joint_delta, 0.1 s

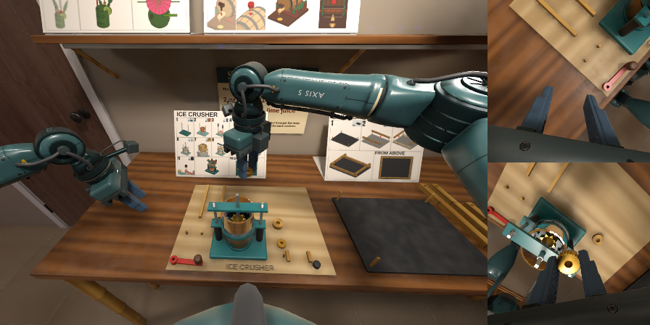R joints 104 13 -92 85 -76 92 22, 456 -1 267, -1 0 -100, 77 -64 -1, 26. L joints 73 76 -72 116 -86 75 -22, 422 288 184, 17 -30 -94, -87 -49 0, 41. Torso joints 409. Base. Camera 116 2 551, 80 2 -61, 2 -100 0

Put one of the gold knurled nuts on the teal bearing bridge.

R497480512501499501431474 B500500500
